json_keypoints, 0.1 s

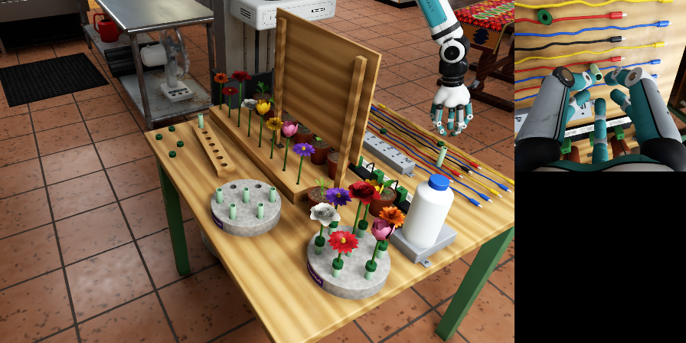R 674 305 941, 21 10 -97, 53 -85 3, 30, tips 0 -23 147, 22 -7 146, 14 19 147, -14 19 146, -22 -7 146. Base. Camera 1276 -750 1578, -68 40 -61, 50 87 1
{"arm": {"points": [648.6, 292.6, 1057.3, 661.1, 325.9, 940.0, 687.6, 283.3, 941.5], "thumb": [0.0, -23.0, 146.8], "index": [22.1, -7.2, 146.5], "middle": [13.7, 18.7, 146.7], "ring": [-13.5, 18.6, 146.4], "little": [-22.2, -7.3, 146.4]}, "base": [0.0, 0.0, 0.000]}

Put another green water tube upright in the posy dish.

{"arm": {"points": [663.2, 297.7, 1056.3, 663.2, 325.4, 936.8, 693.7, 285.0, 938.1], "thumb": [0.0, -23.2, 146.9], "index": [22.3, -6.8, 146.5], "middle": [13.9, 19.2, 146.7], "ring": [-13.8, 18.8, 146.6], "little": [-22.4, -7.7, 146.7]}, "base": [-0.2, 0.0, 0.000]}
